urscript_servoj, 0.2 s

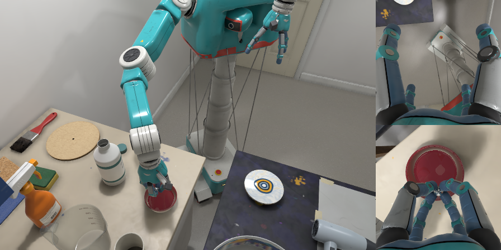R joints 49 55 -39 45 -108 78 -66, 549 -553 61, 11 3 -99, -53 -85 -8, 11, tips 0 -12 123, 12 0 123, 0 13 123, -13 0 123. L joints 105 20 -66 91 -76 88 0, 354 -79 336, 2 -15 -99, -8 -99 14, 126, tips 0 73 123, 73 0 123, 0 -73 123, -73 0 123. Torso joints 580. Camera 953 -634 760, -64 29 -72, 40 92 2
servoj([0.8568, 0.9635, -0.6745, 0.7786, -1.8829, 1.3672, -1.1454]) # right
rq_move(232) # right
set_thumb([0.000, -0.012, 0.123]) # right
set_index([0.012, 0.000, 0.123]) # right
set_middle([0.000, 0.013, 0.123]) # right
set_ring([-0.013, 0.000, 0.123]) # right
servoj([1.8308, 0.3545, -1.1499, 1.5817, -1.3351, 1.5443, -0.0083]) # left
rq_move(0) # left
set_thumb([0.000, 0.073, 0.123]) # left
set_index([0.073, 0.000, 0.123]) # left
set_middle([0.000, -0.073, 0.123]) # left
set_ring([-0.073, 0.000, 0.123]) # left
set_torso([0.580])

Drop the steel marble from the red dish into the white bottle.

servoj([0.8352, 1.0876, -0.6589, 0.9307, -1.8246, 1.4575, -1.2759]) # right
rq_move(255) # right
set_thumb([0.000, -0.003, 0.118]) # right
set_index([-0.001, 0.000, 0.116]) # right
set_middle([0.000, -0.001, 0.115]) # right
set_ring([0.001, 0.000, 0.115]) # right
servoj([1.7101, 0.3929, -1.1472, 1.7012, -1.4714, 1.3566, -0.0669]) # left
